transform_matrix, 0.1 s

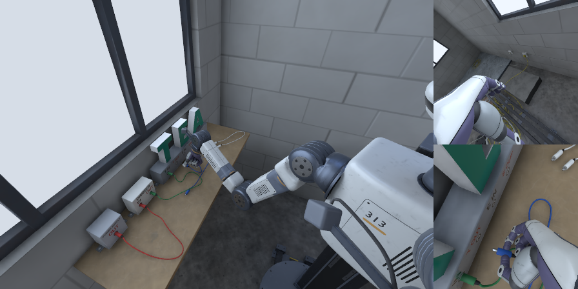R 209 -749 843, 69 -6 -72, -68 -38 -63, 1, tips 17 34 106, 21 56 108, 7 45 62, -10 43 55, -22 42 50. L 451 -13 1244, 0 0 -100, -100 0 0, 96, tips 15 12 123, 21 -106 124, 4 -106 125, -13 -107 122, -28 -104 102. Base. Camera 517 -78 1593, -47 -61 -64, -79 61 0
right matrix: 0.237 -0.680 0.694 0.209 -0.924 -0.378 -0.055 -0.749 0.300 -0.628 -0.718 0.843; gripper: 0.001; thumb: 0.017 0.034 0.106; index: 0.021 0.056 0.108; middle: 0.007 0.045 0.062; ring: -0.010 0.043 0.055; little: -0.022 0.042 0.050
left matrix: 0.001 -1.000 0.000 0.451 -1.000 -0.001 -0.001 -0.013 0.001 0.000 -1.000 1.244; gripper: 0.096; thumb: 0.015 0.012 0.123; index: 0.021 -0.106 0.124; middle: 0.004 -0.106 0.125; ring: -0.013 -0.107 0.122; little: -0.028 -0.104 0.102
base: 0.000 0.000 0.000

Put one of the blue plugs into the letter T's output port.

right matrix: 0.176 -0.695 0.697 0.214 -0.939 -0.330 -0.092 -0.762 0.294 -0.639 -0.711 0.833; gripper: 0.000; thumb: 0.019 0.044 0.102; index: 0.021 0.047 0.103; ring: -0.010 0.043 0.056; little: -0.022 0.042 0.051
